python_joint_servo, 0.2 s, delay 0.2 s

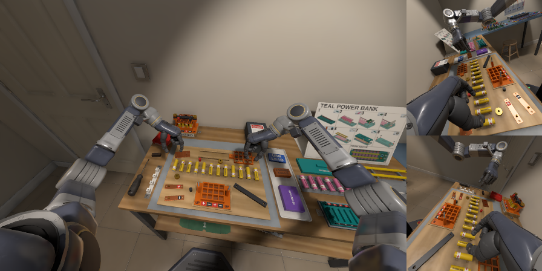R joints 39 71 -67 67 104 -95 -46, 495 -151 988, -33 6 -94, 17 98 0, 10, tips 15 29 124, 15 64 126, 6 44 74, -10 40 66, -21 39 60. L joints 41 66 -57 64 98 -102 -51, 495 192 988, -33 -11 -94, -18 98 -5, 31, tips 15 -14 125, 15 -76 126, 6 -44 75, -10 -40 67, -22 -39 60. Torso joints 593. Base. Camera 117 11 1459, 71 9 -69, 13 -99 0
right.servo_j([0.672, 1.233, -1.161, 1.161, 1.808, -1.652, -0.805])
right.gripper.move(0.010)
right.move_thumb(0.015, 0.029, 0.124)
right.move_index(0.015, 0.064, 0.126)
right.move_middle(0.006, 0.044, 0.074)
right.move_ring(-0.010, 0.040, 0.066)
right.move_little(-0.021, 0.039, 0.060)
left.servo_j([0.708, 1.154, -1.002, 1.119, 1.711, -1.780, -0.884])
left.gripper.move(0.031)
left.move_thumb(0.015, -0.014, 0.125)
left.move_index(0.015, -0.076, 0.126)
left.move_middle(0.006, -0.044, 0.075)
left.move_ring(-0.010, -0.040, 0.067)
left.move_little(-0.022, -0.039, 0.060)
torso.move(0.593)
base.move(0.000, 0.000, 0.000)

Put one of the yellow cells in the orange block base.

right.servo_j([0.491, 1.237, -1.208, 0.854, 1.835, -1.686, -1.034])
right.move_thumb(0.015, 0.028, 0.124)
right.move_index(0.015, 0.065, 0.126)
left.servo_j([0.565, 1.187, -1.028, 0.760, 1.718, -1.838, -1.170])
left.gripper.move(0.017)
left.move_thumb(0.015, -0.023, 0.125)
left.move_index(0.015, -0.068, 0.126)
left.move_middle(0.006, -0.043, 0.075)
left.move_ring(-0.010, -0.041, 0.066)
left.move_little(-0.021, -0.040, 0.061)
